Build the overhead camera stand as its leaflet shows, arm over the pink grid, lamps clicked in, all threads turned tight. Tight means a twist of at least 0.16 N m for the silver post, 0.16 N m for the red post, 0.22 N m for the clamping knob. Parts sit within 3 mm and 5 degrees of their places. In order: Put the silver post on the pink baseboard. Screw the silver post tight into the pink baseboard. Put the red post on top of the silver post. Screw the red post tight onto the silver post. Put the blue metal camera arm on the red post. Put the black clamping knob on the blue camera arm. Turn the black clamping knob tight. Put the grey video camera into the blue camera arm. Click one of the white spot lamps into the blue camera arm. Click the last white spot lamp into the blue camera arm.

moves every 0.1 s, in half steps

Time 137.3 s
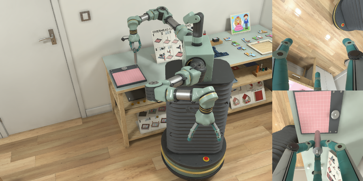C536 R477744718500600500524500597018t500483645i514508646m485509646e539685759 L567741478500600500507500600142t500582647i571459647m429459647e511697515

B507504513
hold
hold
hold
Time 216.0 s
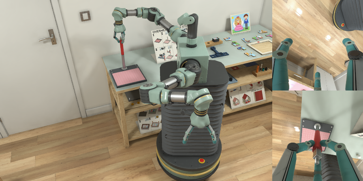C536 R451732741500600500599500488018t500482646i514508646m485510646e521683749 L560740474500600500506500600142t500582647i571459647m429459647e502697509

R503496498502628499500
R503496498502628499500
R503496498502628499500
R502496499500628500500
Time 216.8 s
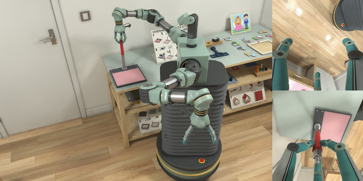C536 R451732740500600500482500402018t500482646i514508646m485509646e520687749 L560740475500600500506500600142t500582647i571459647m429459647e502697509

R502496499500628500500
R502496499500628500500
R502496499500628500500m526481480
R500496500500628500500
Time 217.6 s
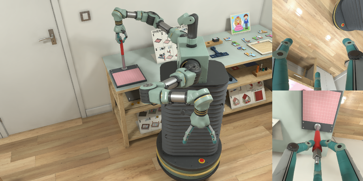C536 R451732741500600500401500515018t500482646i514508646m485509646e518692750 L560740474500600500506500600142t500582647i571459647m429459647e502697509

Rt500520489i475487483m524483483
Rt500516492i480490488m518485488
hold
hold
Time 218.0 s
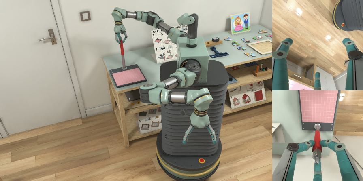C536 R451732741500600500402500519018t500482646i514508646m485509646e518692750 L560740474500600500506500600142t500582647i571459647m429459647e502697509

hold
R503496500500498500500t500508497i489495495m510492495
R503496500500496500500t500501500i499500500m501500500
R503496500500490500500t500499500i501501500m499501500
R503498500500480500500t500498500i502501500m498501500
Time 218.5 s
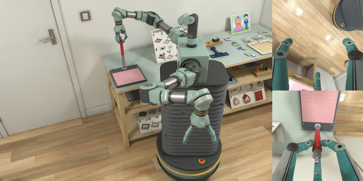C536 R451732741500600500401500517022t500480647i515509647m483510647e518692750 L560740474500600500506500600142t500582647i571459647m429459647e502697509

R503498500500460500500t500497499i503501499m497501499
R503498500500438500500
R503498500500410500500
R503498500498388501500t500499500i503502500m498501500
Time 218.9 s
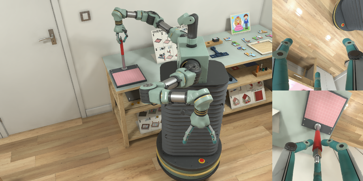C536 R451732741500600500402500481027t500478646i518510646m481511646e518690750 L560740474500600500506500600142t500582647i571459647m429459647e502697509

R503498500498376501500i502502501
R503498500498372501500t500499501i502502501
R503498500500372500500
R503498500500372500500
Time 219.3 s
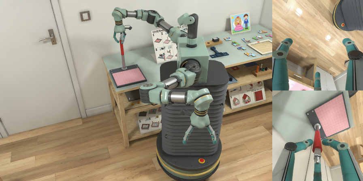C536 R451732741500600500445500416030t500477646i520512647m480512646e519688749 L560740474500600500506500600142t500582647i571459647m429459647e502697510

R503496500500372500500
R503498500500372500500
R503496500500372500500
R503498500498372501500
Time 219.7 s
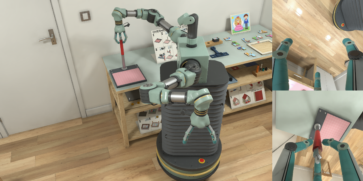C536 R451732741501600500523500403031t500476647i520512647m479512646e520685749 L560740474500600500506500600142t500582647i571459647m429459647e502697510

R503498500498372501500
R503498500498372501500
R503498500500372500500
R503498500500372500500
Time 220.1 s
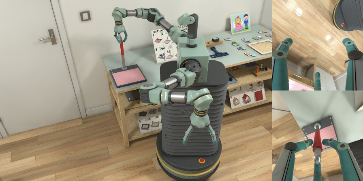C536 R451732741500600500586499450031t500476647i520512647m479512646e520683748 L560740474500600500506500600142t500582647i571459647m429459647e502697510

R503498500500372500500
R503498500498372501500
R503498500498372501500
R503496500498372501500
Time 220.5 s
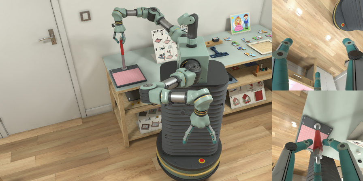C536 R451732740501600500596500528031t500476647i520512647m479512646e520682748 L560740474500600500506500600142t500582647i571459647m429459647e502697510

R503496500498372501500
R503498500498372501500
R503498500500372500500
R501498502500370500500
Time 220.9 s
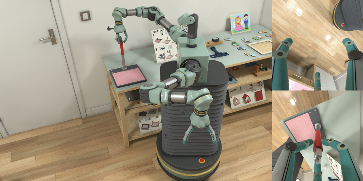C536 R451732741501600500545500589031t500476647i520512647m479512646e521680747 L560740474500600500506500600142t500582647i571459647m429459647e502697510

R501496502500370500500
R503498500498372501500
R503498500498372501500
R503498500498380501500
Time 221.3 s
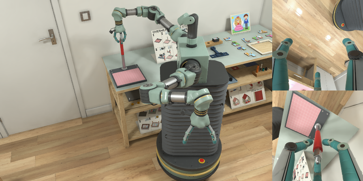C536 R451732741500600500476500597031t500476647i520512647m479512646e521679747 L560740474500600500506500600142t500582647i571459647m429459647e502697510

R503498500500416500500
R503498500500460500500
R503498500
hold
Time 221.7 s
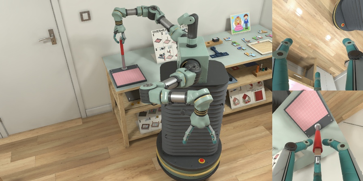C536 R451732741500600500434500575031t500476647i520512647m479512646e521678746 L560740474500600500506500600142t500582647i571459647m429459647e502697510

hold
R503498500500502500500t500505500i496497500m504498500
R503498500500506500500
R503498500500512500500t500505500i496497500
R503498500500520500500t500505500i495497500m504498500
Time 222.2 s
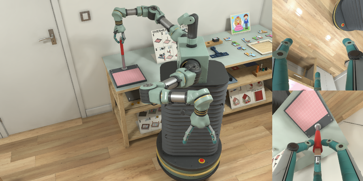C536 R451732741500600500437500577023t500481647i517510647m482510646e521678746 L560740474500600500506500600142t500582647i571459647m429459647e502697510

R503498500500540500500t500501500i499500500m500500501
R503498500500562500500t500509496i488494494m511493495
R501498502500590500500t500518490i477488485m522486486
R501498502500612500500t500520488i474486482m526484482
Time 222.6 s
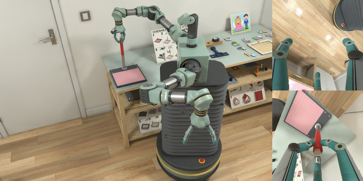C536 R451732740501600500468500595019t500483646i516508646m484510646e521679747 L560740474500600500506500600142t500582647i571459647m429459647e502697510

R501496502501624502500t500519489i475487483m524485483
R503496500501628502500t500520489i473487482m525484482
R503496500500628500500t500521488i471486480m527483480
R503496500500628500500
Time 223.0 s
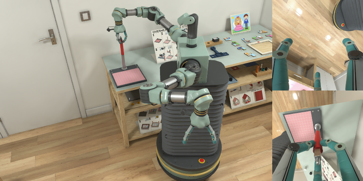C536 R451732741500600500545500589018t500484646i515507646m484510646e521680747 L560740474500600500506500600142t500582647i571459647m429459647e502697509

R501496502502628499500
R501496502502628499500i471487480
R503496500500628500500
R503496500500628500500
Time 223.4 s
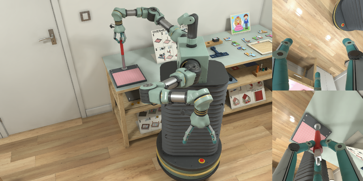C536 R450732741501600500596500529018t500484646i515508646m484510646e520682748 L560740474500600500506500600142t500582647i571459647m429459647e502697509

R503496500500628500500
R503496500502628499500
R503496500502628499500m527482479
R503496500502628499500
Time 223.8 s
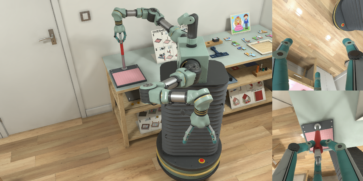C536 R451732741501600500587499451018t500484646i515508646m484510646e520684748 L560740475500600500506500600142t500582647i571459647m429459647e502697509

R503496500500628500500
R503496500500628500500
R503496500500628500500
R503496500502628499500
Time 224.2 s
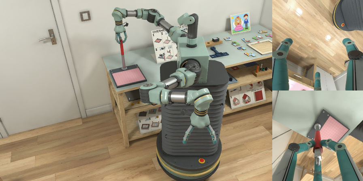C536 R451732741500600499524499403018t500484646i515508646m484510646e520686749 L560740475500600500506500600142t500582647i571459647m429459647e502697510

R503496500502628499500
R503496500502628499500i470488480
R503496500500628500500
R502496499500628500500
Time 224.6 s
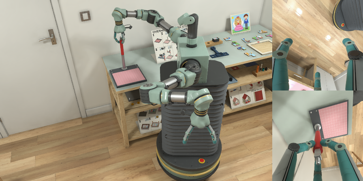C536 R451732741501600500446500416018t500484646i515508646m484510646e519688750 L560740474500600500506500600142t500582647i571459647m429459647e502697510

R502496499500628500500
R503496500502630499500
R503496500502628499500
R503496500502622499500
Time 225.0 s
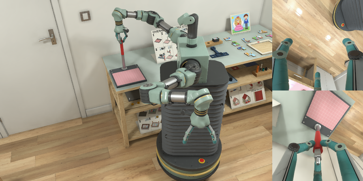C536 R451733741501600500402501482018t500484646i515508646m484509646e519691750 L560740474500600500506500600142t500582647i571459647m429459647e502697510

R501496502501584502500
hold
hold
R501496502500500500500
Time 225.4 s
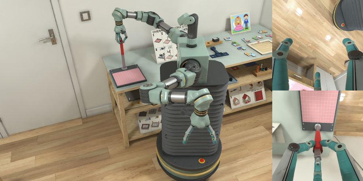C536 R451733741500600500402500519018t500484646i515508646m484509646e519692750 L560740474500600500506500600142t500582647i571459647m429459647e502697509

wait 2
R501496502500498500500t500516491i477490486m522486485
R501496502500494500500t500506497i491497496m508495496
R501496502500488500500t500499500i501500500m499500500
R504496502500478500500t500498500i502501500m498501500
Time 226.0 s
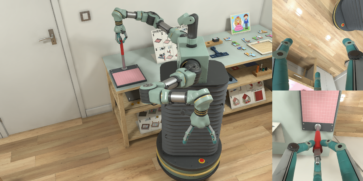C536 R451732741501600500401501516020t500482646i516508646m483509646e518692750 L560740474500600500506500600142t500582647i571459647m429459647e502697510

R504496502500460500500t500497500i503502500m498502500
R504498502498438501500t500497500m498502500
R503498500498410501500i502501500
R503498500498390501500m499501500
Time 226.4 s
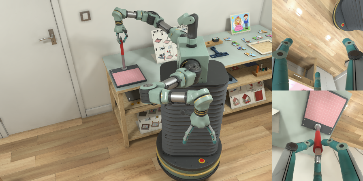C536 R451732741500600500402500480027t500479646i519510646m481511646e519691750 L560740474500600500506500600142t500582647i571459647m429459647e502697510

R502498499500380500500t500498500i502501500
R500496500500378500500m499500500
R502498499500376500500t500498500i501501500
R503498500498376501500m499500500
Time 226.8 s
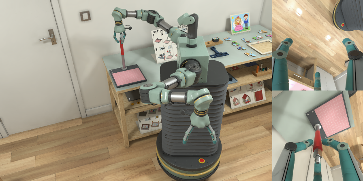C536 R451732741501600500443500418030t500477646i520511646m480511646e519688749 L560740474500600500506500600142t500582647i571459647m429459647e502697510

R503498500498376501500
R503498500500376500500
R501496502500376500500
R502498499500376500500
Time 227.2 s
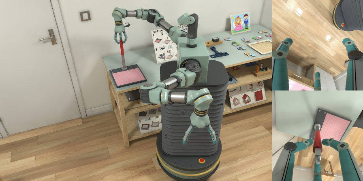C536 R451732741501600500519500402031t500476646i520511646m479511646e520686749 L560740474500600500506500600142t500582647i571459647m429459647e502697510

R503498500498376501500
R503498500498376501500
R503496500498378501500
R501498502498378501500
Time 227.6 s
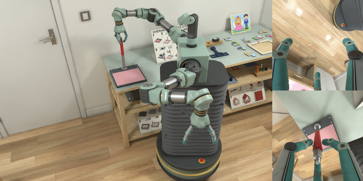C536 R451732741501600500583499444031t500476646i520511646m479511646e520684748 L560740474500600500506500600142t500582647i571459647m429459647e502697510

R503496500498376501500
R503498500500376500500
R503498500500376500500
R503498500498376501500
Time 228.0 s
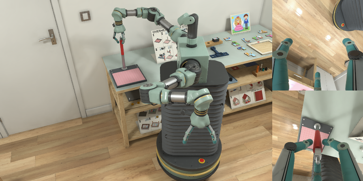C536 R451732741501600500598499518031t500476646i520511646m479511646e520682748 L560740474500600500506500600142t500582647i571459647m429459647e502697510

R503498500498376501500
R503496500498376501500
R503498500500376500500
R501498502498376501500
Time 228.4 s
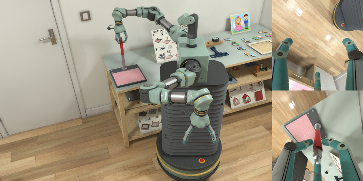C536 R451732741501600500556500583031t500476646i520511646m479511646e521680747 L560740474500600500506500600142t500582647i571459647m429459647e502697510

R501498502498376501500
R503498500498378501500
R503496500500376500500
R503498500500384500500
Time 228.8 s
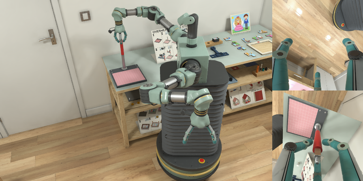C536 R451732741501600500482500598031t500476646i520511646m479511646e521679747 L560740474500600500506500600142t500582647i571459647m429459647e502697510

R503498500500420500500
R503498500498462501500
hold
hold
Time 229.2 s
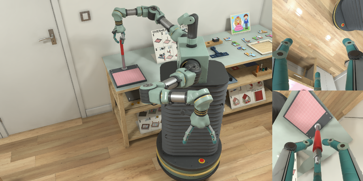C536 R451732741500600500448500586031t500476646i520511646m479511646e521679747 L560740474500600500506500600142t500582647i571459647m429459647e502697510

hold
R503498500500502500500t500504500i496498500m504498500
R503498500500506500500
R503498500500512500500t500504500
R503498500500520500500t500504500i496498500m504498500
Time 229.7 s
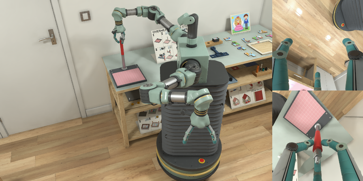C536 R451732741500600500451501587024t500480646i517510646m482510646e521679747 L560740474500600500506500600142t500582647i571459647m429459647e502697510

R503498500500540500500t500504500i496498500m504498500
R503498500500562500500t500501500i499500500m501499500
R503498500502586499500t500508496i488494494m511492494
R503498500502604499500t500517491i477488485m522486485
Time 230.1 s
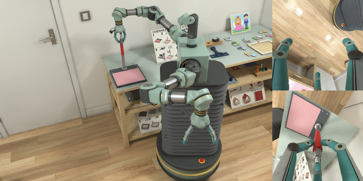C536 R451732741500600500484500599021t500481647i517509647m484510647e521679747 L560740474500600500506500600142t500582647i571459647m429459647e502697510

R502498499500614500500t500523486i470484478m528482478
R503498500501616502500t500522487i471485479m527483479
R503496500501616502500m527483480
R503496500500616500500t500521488
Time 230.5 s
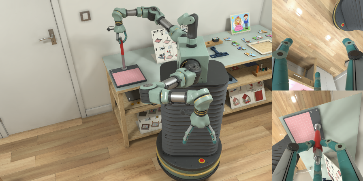C536 R451733741500600500554500584018t500483645i515508646m485509646e521681748 L560740474500600500506500600142t500582647i571459647m429459647e502697509

R502496499500618500500
R502496499500618500500i472486480
R503496500502618499500
R503496500502616499500
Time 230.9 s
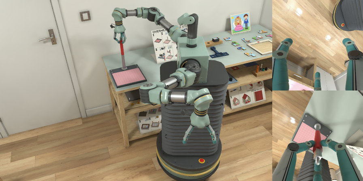C536 R451733741500600500597500526018t500483645i515508646m485509646e521682748 L560740475500600500506500600142t500582647i571459647m429459647e502697509

R503496500500616500500
R502496499500616500500
R503496500500618500500
R502496499502618499500
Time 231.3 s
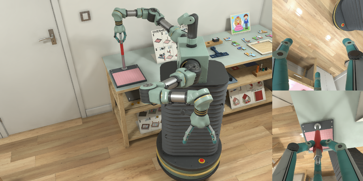C536 R451733741500600499589499454018t500483645i515508646m485509646e520684748 L560740475500600500506500600142t500582647i571459647m429459647e502697509

R503496500502618499500
R502496499502614499500
R501496502500594500500
R503496500500572500500
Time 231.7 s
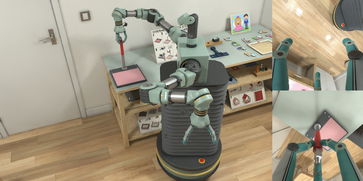C536 R451733741501600500538500407018t500483645i517507646m487510645e520685749 L560740475500600500506500600142t500582647i571459647m429459647e502697509

R503496500500556500500i469489480m524481481
R503496500500552500500m522479481
R503496500500552500500
R503496500500552500500
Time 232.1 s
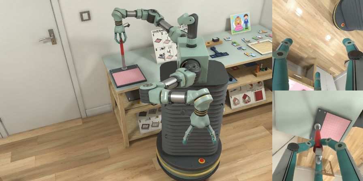C536 R450733741500600500504500400018t500483645i518506646m489512645e520686749 L559740474500600500506500600142t500582647i571459647m429459647e502697509

R503496500500542500500i467492479m520477481
R504496499500530500500i466493478
R503496500500520500500i465494479m519475482
R503496500500518500500
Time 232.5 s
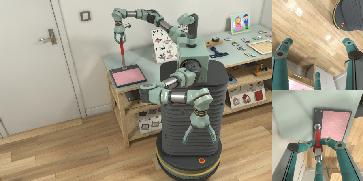C536 R451733741501600500483500401018t500484645i518504645m489513645e519687749 L560740475500600500506500600142t500582647i571459647m429459647e502697509

R503494500500518500500t501520488i465496479m518473481
R502494499500518500500
R502496499500518500500t501520489i464497479m517472481
R502496499501520502500
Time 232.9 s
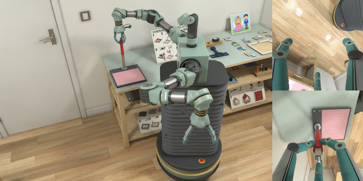C536 R451733741501600500473500404018t500484645i518504645m489513645e519687749 L560740475500600500506500600142t500582647i571459647m429459647e502697509

R503498500500500500500t501520489i464498479m517471481
Rt501520489i463499479m516470481
Rt501520489i463500479m516469480
Rt501520489
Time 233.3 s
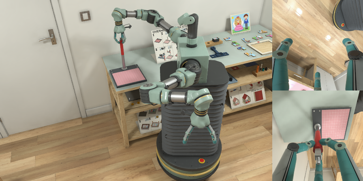C536 R451733741501600500474500403018t500483645i517504645m488512645e519687749 L560740474500600500506500600142t500582647i571459647m429459647e502697510

Rt502520489i463500479m516468480
Rt501518490i465498480m518472481
R502496499t501509496i483499493m509486493
R502494499t500499500i501500500m500500501
Rt500498500i501501500m498501500
R503492500t500498500i502502500m497501500
Rt500497499i502503499m496501499
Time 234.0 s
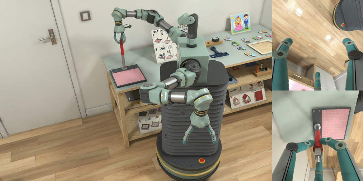C536 R451732741501600500473500404023t500480646i520504646m487514646e519687749 L559740474500600500506500600142t500582647i571459647m429459647e502697510

R503492500t500490500i507508500m489503500
R503484500t500481501i514513501m482507501
R503472500t500478501i518515501m478508501
R503460500t500484501
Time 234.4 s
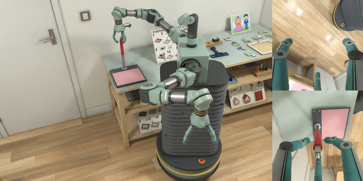C536 R451730741501600500473500404054t500464646i531516647m472519646e519685748 L560740474500600500506500600142t500582647i571459647m429459647e502697510

R503454500i508506500m490504500
R503450500i503503500
R503448500500496500500
R509450521500480500500m499500500
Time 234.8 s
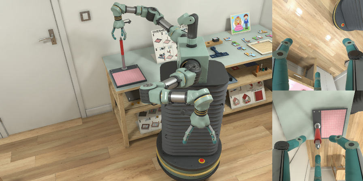C536 R451721741501600500474500404073t500456647i539522646m462523646e518680745 L560740474500600500506500600142t500582647i571459647m429459647e502697509

R518458549500456500500
R527482578500438503500
R533512593500430503500
R531530587501444502500
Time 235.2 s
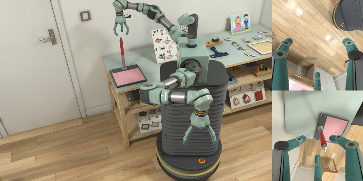C536 R454717752500600499507499400073t500456647i539522646m462523646e522677747 L560740474500600500506500600142t500582647i571459647m429459647e502697509

R525530569500466500500
R515518539
hold
R504500502
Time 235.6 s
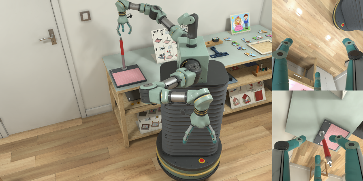C536 R457722762500600499521499402073t500456647i539522646m462523646e525680750 L560740475500600500506500600142t500582647i571459647m429459647e502697510

hold
hold
hold
B499500495
B498499484
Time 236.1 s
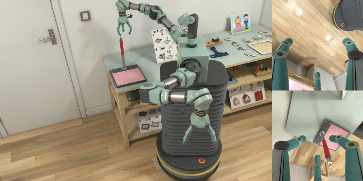C536 R458722762500600500521499402073t500456647i539522646m462523646e526680751 L559740475500600500506500600142t500582647i571459647m429459647e502697510

B496498469
B495496455
B493496442
B492495433
